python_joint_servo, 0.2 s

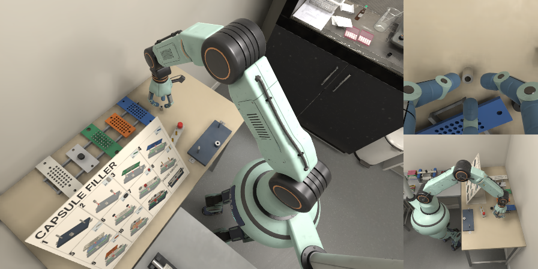R joints 55 44 87 7 47 -134, 314 -467 60, -1 1 -100, 26 96 1, 27, tips 0 -22 147, 19 11 147, -19 11 147. Torso joints 302. Base. Camera 335 93 812, -19 -45 -87, -98 17 13
arm.servo_j([0.961, 0.768, 1.518, 0.119, 0.812, -2.345])
arm.gripper.move(0.027)
arm.move_thumb(0.000, -0.022, 0.147)
arm.move_index(0.019, 0.011, 0.147)
arm.move_middle(-0.019, 0.011, 0.147)
torso.move(0.302)
base.move(0.000, 0.000, 0.000)

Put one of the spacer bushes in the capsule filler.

arm.servo_j([0.960, 0.785, 1.515, 0.129, 0.784, -2.350])
arm.gripper.move(0.030)
arm.move_thumb(0.000, -0.023, 0.147)
arm.move_middle(-0.020, 0.011, 0.147)
